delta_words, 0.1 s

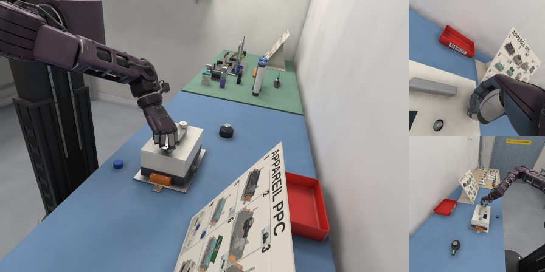R -64 385 578, 0 100 0, 71 0 -71, 16, tips 12 25 104, 20 54 105, 4 52 104, -8 34 53, -18 33 48. Base. Camera 1358, 6 50 86, 99 -11 0

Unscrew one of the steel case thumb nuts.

R right 1 close 15t504531484i497483493m501488493r500500498l501501498 B500500500
